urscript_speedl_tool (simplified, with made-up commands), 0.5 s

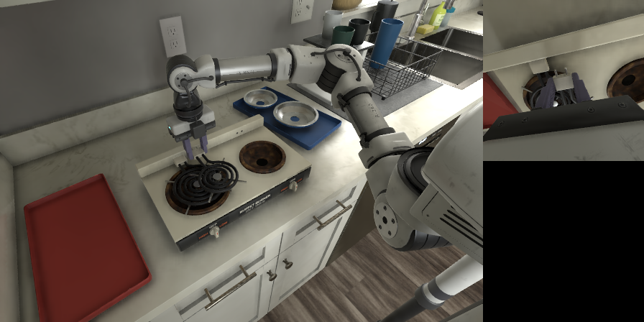R -129 473 530, 1 100 0, 82 -1 57, 33. Base. Camera 585, -1 69 72, 100 1 0

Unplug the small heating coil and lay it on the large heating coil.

speedl(in_tool([-0.003, -0.069, 0.032, 0.00, 0.00, 0.00]), a=5)
rq_move(255)
set_base([0.000, 0.000, 0.000])
